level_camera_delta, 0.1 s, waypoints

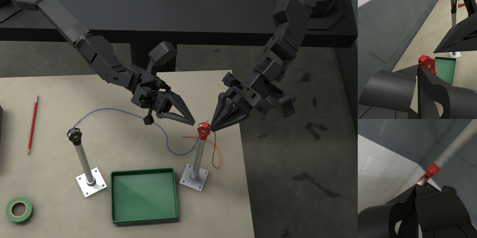R 61 879 439, 80 -11 -59, 42 80 42, 0. L 113 876 422, -61 47 -63, -29 61 74, 1. Camera 1178, 4 89 45, 100 -4 0

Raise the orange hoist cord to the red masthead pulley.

R501501501500499500500 L500501500501500500499
